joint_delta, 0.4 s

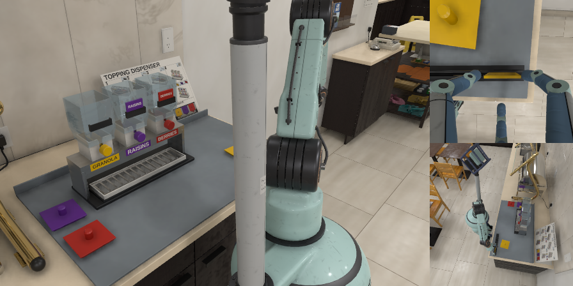R joints 65 35 110 42 32 17, 266 -426 50, 30 1 -95, -43 -89 -14, 81, tips 0 -48 147, 42 24 147, -42 24 147. Torso joints 310. Base. Camera -340 590 698, 61 -63 -49, -71 -70 1

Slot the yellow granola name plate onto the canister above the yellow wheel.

R500500500500500500476t500510500i490495500m510494500
